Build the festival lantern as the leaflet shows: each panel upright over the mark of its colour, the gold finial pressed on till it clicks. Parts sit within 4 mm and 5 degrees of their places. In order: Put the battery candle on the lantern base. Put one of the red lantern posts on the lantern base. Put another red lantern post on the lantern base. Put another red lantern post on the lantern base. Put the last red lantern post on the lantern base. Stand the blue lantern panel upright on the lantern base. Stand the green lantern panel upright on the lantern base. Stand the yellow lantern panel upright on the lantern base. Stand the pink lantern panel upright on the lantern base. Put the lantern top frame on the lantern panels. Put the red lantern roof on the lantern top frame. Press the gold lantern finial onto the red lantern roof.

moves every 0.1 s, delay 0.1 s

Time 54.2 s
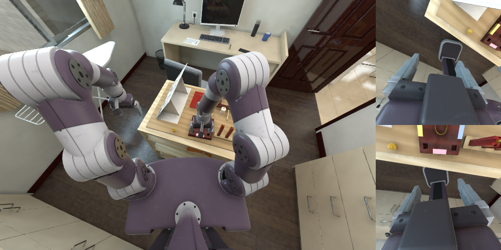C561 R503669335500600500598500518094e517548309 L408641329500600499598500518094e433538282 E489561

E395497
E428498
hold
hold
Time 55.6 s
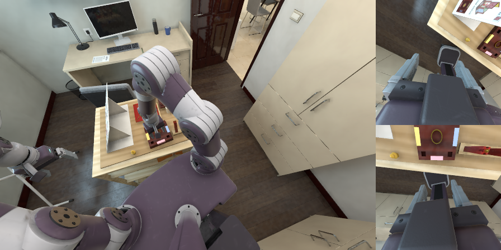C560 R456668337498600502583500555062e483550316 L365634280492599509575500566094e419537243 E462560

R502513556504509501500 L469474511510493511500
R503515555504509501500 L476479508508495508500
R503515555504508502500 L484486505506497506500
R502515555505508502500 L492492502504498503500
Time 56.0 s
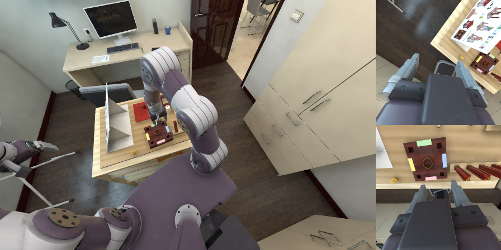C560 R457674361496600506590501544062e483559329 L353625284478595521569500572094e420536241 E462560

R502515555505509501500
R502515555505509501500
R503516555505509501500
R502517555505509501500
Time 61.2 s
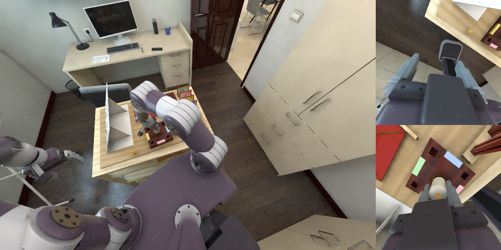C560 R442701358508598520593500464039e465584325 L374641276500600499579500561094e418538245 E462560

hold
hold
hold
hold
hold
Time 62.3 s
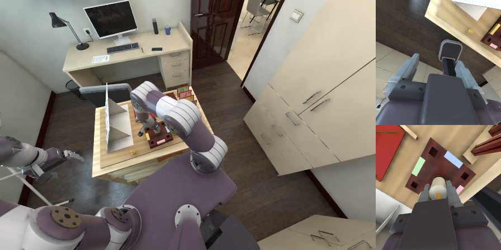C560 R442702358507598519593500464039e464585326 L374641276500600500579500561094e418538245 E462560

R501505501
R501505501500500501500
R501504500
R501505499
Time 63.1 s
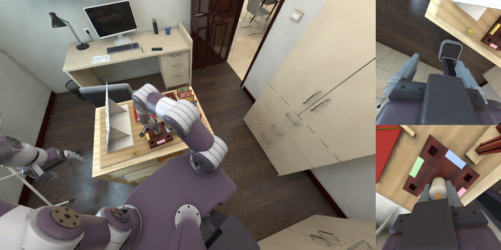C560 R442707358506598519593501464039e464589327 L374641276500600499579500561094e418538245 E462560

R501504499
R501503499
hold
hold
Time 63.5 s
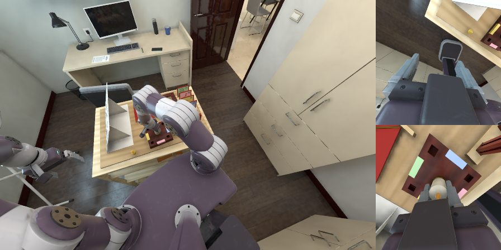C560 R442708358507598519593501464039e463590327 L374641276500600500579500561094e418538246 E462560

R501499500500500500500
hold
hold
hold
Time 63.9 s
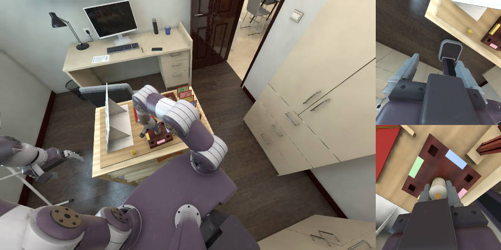C560 R442708358507598519593501464039e464590327 L374641276500600499579500561094e418538245 E462560

hold
R501500500500500500519
hold
hold
hold
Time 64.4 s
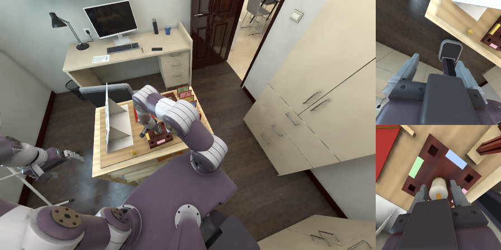C560 R442708358507598519593500464058e464590327 L374641276500600499579500561094e418538245 E462560

R501493499
R501482499500500501500
R501470499
R501458500499499500500
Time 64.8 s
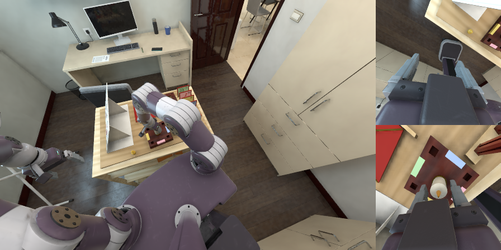C560 R442701358506598519593501464058e465584326 L374641276500600499579500561094e418538245 E462560

R505453500498495500486
R511454500497488500500
R519460501495484501500
R528466503494483501500
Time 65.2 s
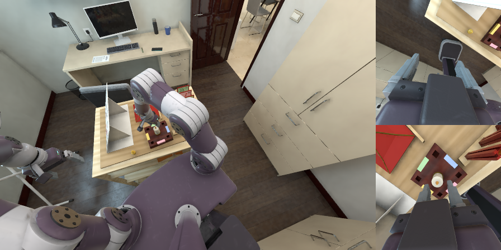C560 R446683358502599516598501478044e473567325 L374641276500600499579500561094e418538245 E462560

R535472505494482500500
R539476505495482499500
R541480504495482499500
R542484504494482499500
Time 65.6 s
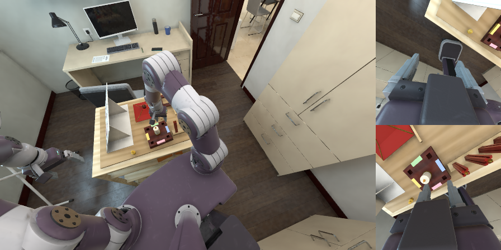C560 R461672360499600509600501505044e486556326 L374641276500600499579500561094e418538245 E462560

R541492504494482499500
R536504504495484498500
R528513503496487498500
R515516501498491498500
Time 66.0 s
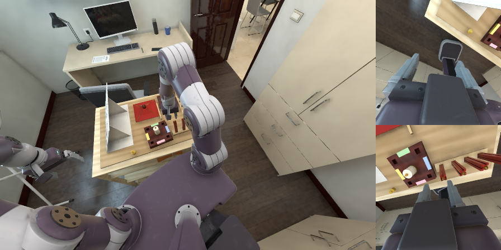C560 R476673362499600501596501528044e494556331 L374641276500600500579500561094e418538245 E462560

R506513499499494499500
R502507499
R501503499
hold
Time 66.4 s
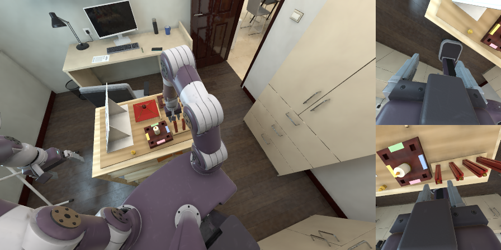C560 R478677362500600500594500533044e494558333 L374641276500600499579500561094e418538245 E462560

hold
hold
R501509499
R501519499
R501524500
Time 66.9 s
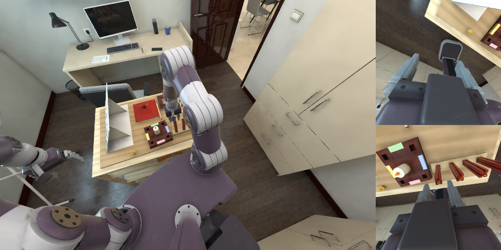C560 R478680363500600500594500533044e492562335 L374641276500600499579500561094e418538245 E462560

R501523500
R501518499
R501512498
R501505499
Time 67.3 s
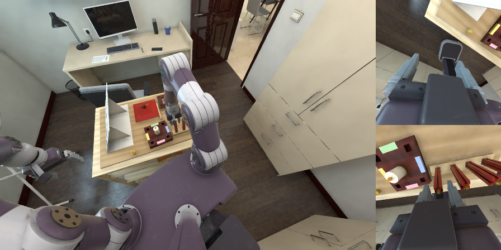C560 R478689362500600500594500533044e490568339 L374641276500600499579500561094e418538245 E462560

hold
hold
R501499499500500500465
hold
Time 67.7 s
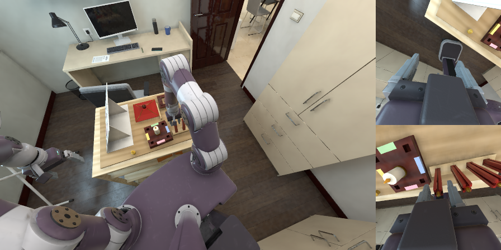C560 R478690363500600500594500533043e490568339 L374641276500600499579500561094e418538245 E462560

hold
hold
R500498499
R500489499
R499479500
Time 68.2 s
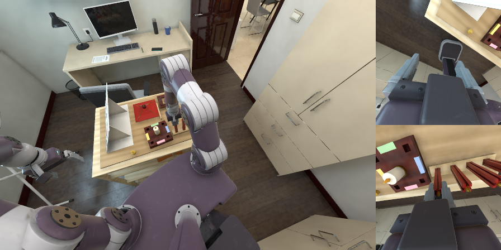C560 R478689362500600500594500533019e491567338 L374641276500600499579500561094e418538245 E462560

R491474505500499500500
R480474512
R468479517500498500500
R459485519
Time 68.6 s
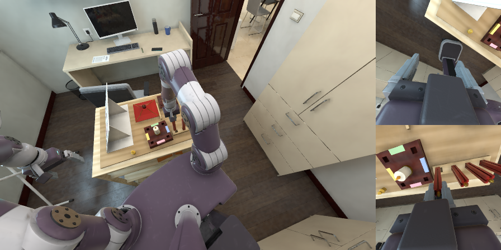C560 R472679366500600500594500534019e488562335 L374641276500600499579500561094e418538245 E462560

R454490516500498500500
R452492511500498501500
R451494505
R451495500501498501500
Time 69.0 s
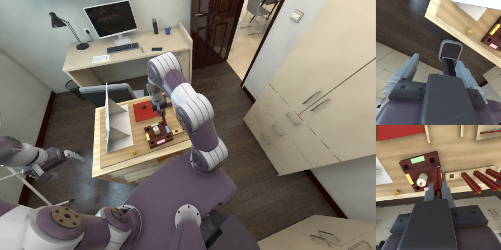C560 R452675372501600500593500537019e479567334 L374641276500600499579500561094e418538245 E462560

R452497494501498501500
R453499489500498501500
R456503486500498501500
R463507485
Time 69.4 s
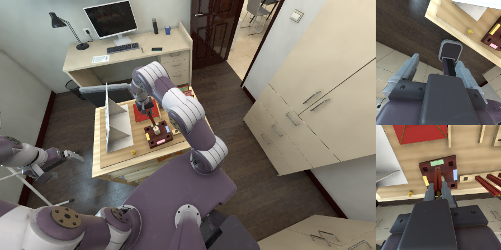C560 R431674370501600500592499539019e468574331 L374641276500600499579500561094e418538245 E462560

R477511488500499502500
R489512493
R497509497
R501505499
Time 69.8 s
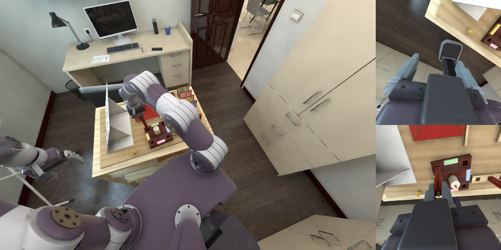C560 R422679366499600500592501540019e464579330 L374641276500600500579500561094e419538245 E462560

R502503500
hold
hold
R501499499
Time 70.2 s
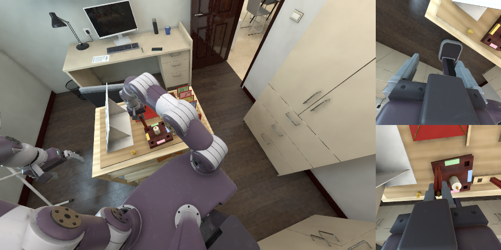C560 R422680366499600500592501540019e464580330 L374641276500600499579500561094e418538245 E462560

hold
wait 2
R502501499
R503503498500499500500
R503504498
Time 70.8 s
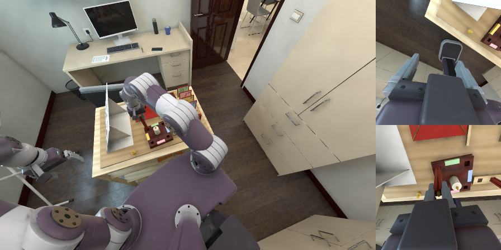C560 R422681365499600500591501541019e464580330 L374641276500600499579500561094e418538245 E462560

R502505499
R502505500
R501505500
R501505499
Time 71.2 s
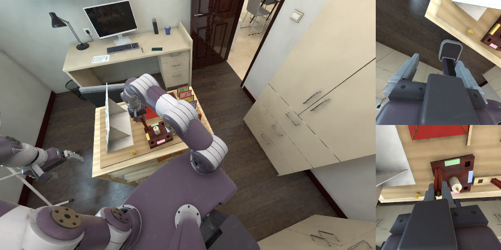C560 R422683365499600500591501541019e464581331 L374641276500600499579500561094e418538245 E462560

R501505499
R501504499
R502504499
R502505499
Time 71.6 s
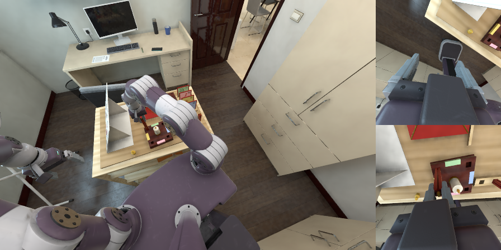C560 R422686365499600500591501541019e463583331 L374641276500600499579500561094e418538245 E462560

R501505500
R501505500
hold
hold
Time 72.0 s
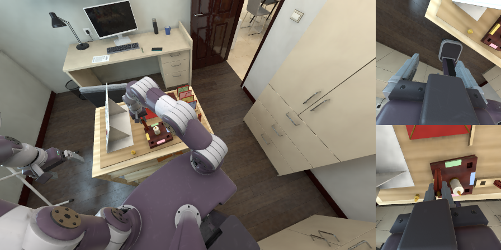C560 R422688365499600500591501541019e463585332 L374641276500600500579500561094e418538245 E462560

R501501499501500500521
hold
R501500500500500500500
hold
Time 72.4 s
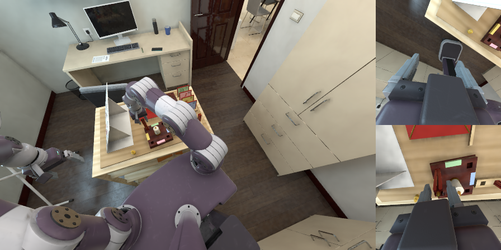C560 R422688365499600500591500541040e463585331 L374641276500600499579500561094e418538245 E462560

hold
R502490499
R502476499
R501462499
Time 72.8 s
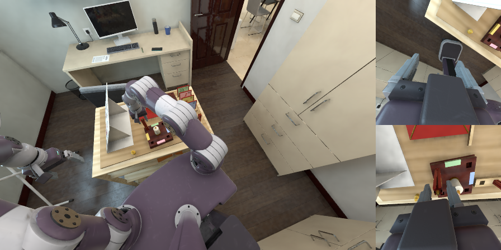C560 R422683365499600500591501541040e464581330 L374641276500600499579500561094e418538245 E462560

R502452499500501500504
R513453500
R530461501499502499500
R545479501499502499500
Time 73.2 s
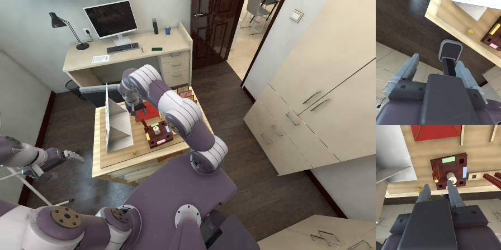C560 R428665365499600501592501539044e471567328 L374641276500600499579500561094e418538245 E462560

R554496501
R558505502500502499500
R559508502
R558509501500502499500
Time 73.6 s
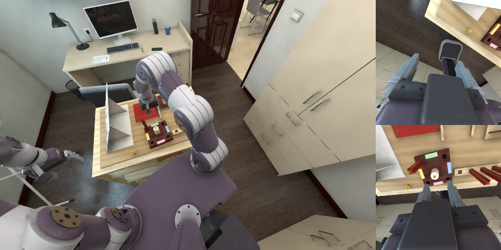C560 R451666366499600501593501537044e482559328 L374641276500600499579500561094e418538245 E462560

R557509501
R557509501499502499500
R557510500
R555510500500502499500
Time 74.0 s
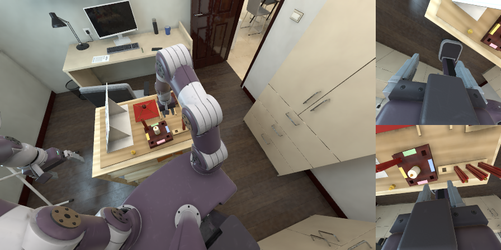C560 R475670367499600500594501535044e494556331 L374641276500600500579500561094e418538245 E462560

R551511501
R540513500500501499500
R524513499500501499500
R512510499
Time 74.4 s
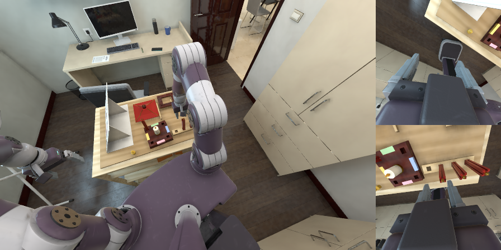C560 R491676367499600500594501533044e502557335 L374641276500600499579500561094e417538245 E462560

R505506500
R502502499
hold
hold
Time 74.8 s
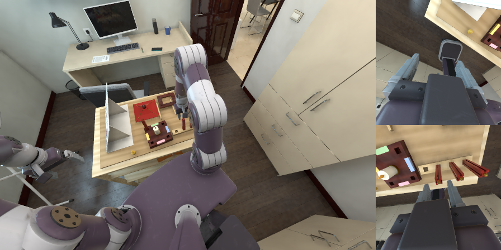C560 R493677367500600500594500533044e503558336 L374641276500600499579500561094e418538245 E462560

hold
R501509500500501500500
R501518500500502500500
R501523500
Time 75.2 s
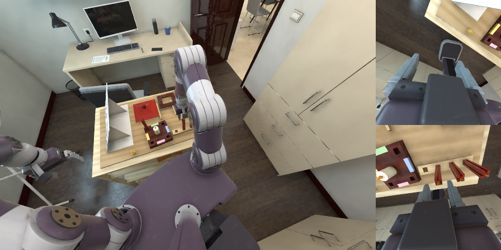C560 R493681368500600500595500532044e502561339 L374641276500600500579500561094e418538245 E462560

R501522500
R501518499
R501511499
R501505498
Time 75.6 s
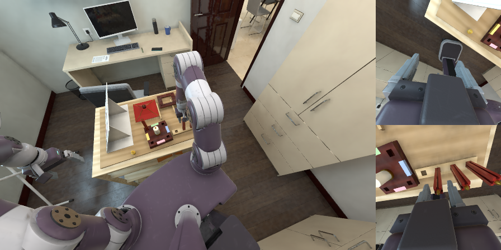C560 R493690368500600500595500531044e501568342 L374641276500600499579500561094e418538245 E462560

hold
hold
R500499500500500500465
hold
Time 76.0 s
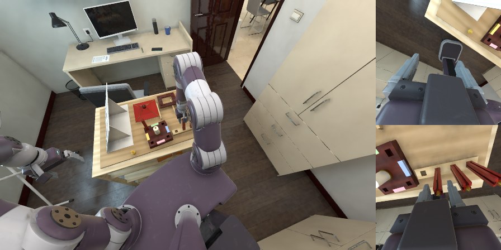C560 R493690368500600500595500531033e501568343 L374641276500600499579500561094e418538245 E462560

hold
hold
R500497499
R500488499
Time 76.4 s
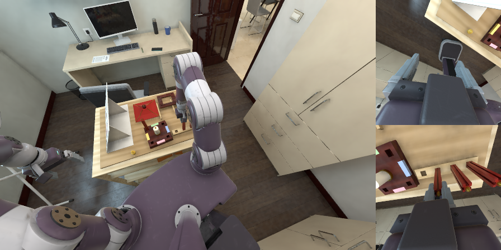C560 R493690368500600500595500531019e501568342 L374641276500600499579500561094e418538245 E462560

R499478498
R488472492
R475473485500499500500
R464480479500498500500
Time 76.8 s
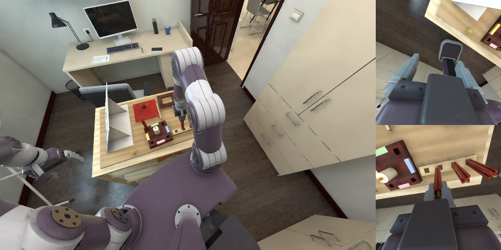C560 R487679365500600500595500532019e498560335 L374641276500600499579500561094e418538245 E462560

R456486475500497500500
R453491474500497501500
R453494474499498501500
R453495474499498501500
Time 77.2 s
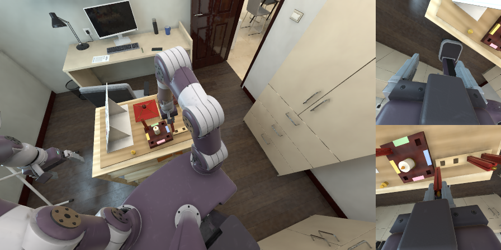C560 R468675355501600501594499535019e488557327 L374641276500600499579500561094e418539245 E462560

R452496474499497501500
R452497473
R453499474500498501500
R456503475500497501500
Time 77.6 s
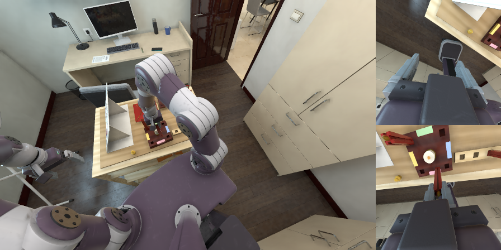C560 R447674344501600501592499538019e476558319 L374641276500600499579500561094e418538245 E462560

R462507478
R474511485
R487514492500499501500
R496511497
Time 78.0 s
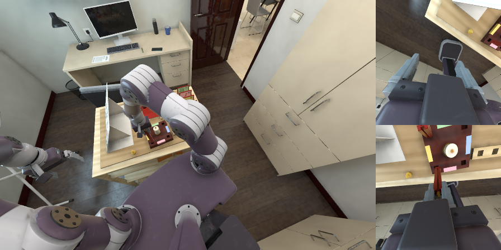C560 R435678337500600500592499540019e469564316 L374641276500600499579500561094e418538245 E462560

R500506500
R501503499
R501501499
hold
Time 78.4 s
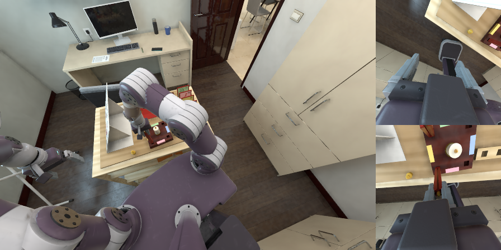C560 R434680337500600501591500541019e467565316 L374641276500600499579500561094e418538245 E462560

hold
R502500500
R502503500499501500500
R501505500
R501505500499501500500
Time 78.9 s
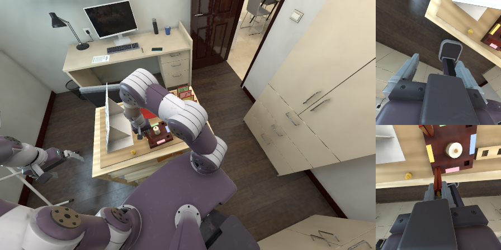C560 R434682337500600500592500540019e467566317 L374641276500600499579500561094e418538245 E462560

R501505500
R501505499
R501504499
R501504500
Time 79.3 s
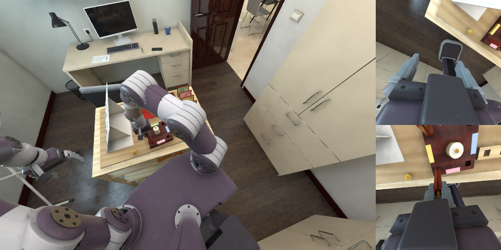C560 R434684337500600499592500539019e466568317 L374641276500600499579500561094e418538245 E462560

R501505500
R501505500
R501504499
R501504499
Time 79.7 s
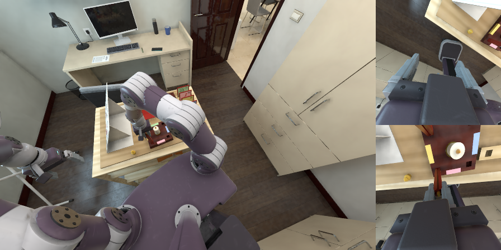C560 R434687337500600499592500539019e465570318 L374641276500600499579500561094e418538245 E462560

R501505499
R501505500
hold
hold
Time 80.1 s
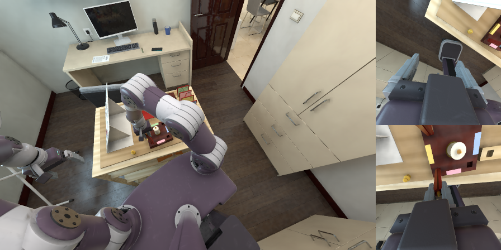C560 R434688337500600499592500539019e464571319 L374641276500600500579500561094e418539246 E462560

R501499500
hold
hold
hold
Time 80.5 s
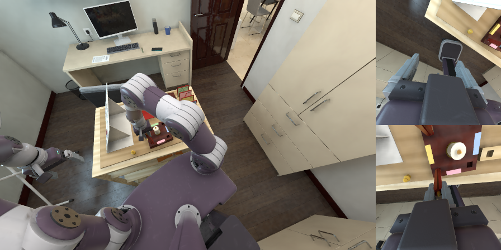C560 R434688337500600499592500539019e465571318 L374641276500600499579500561094e418539245 E462560

hold
hold
R502500499500500500521
hold
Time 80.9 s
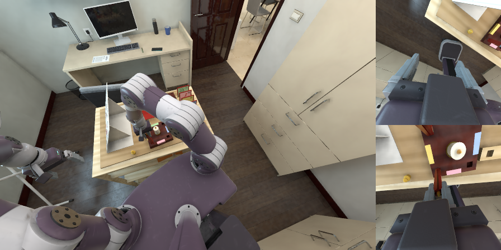C560 R434688337500600499592500539036e465571318 L374641276500600500579500561094e418538245 E462560

hold
R501499500
R501492500
R501479500
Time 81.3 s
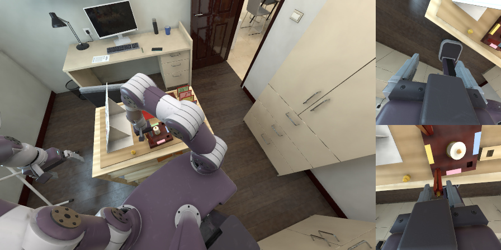C560 R434687337500600499592500539040e465570318 L374641276500600499579500561094e418538245 E462560

R501464500
R502452499
R510452503500501500504
R524459511
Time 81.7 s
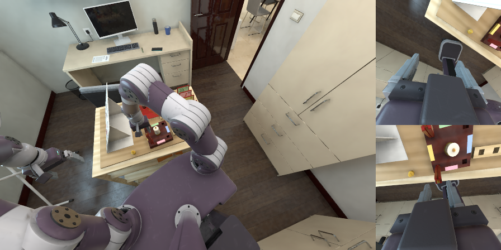C560 R436669338499600500592501539040e473557314 L374641276500600499579500561094e418538245 E462560

R538474518
R547490523500501499500
R551501524500502499500
R553505524
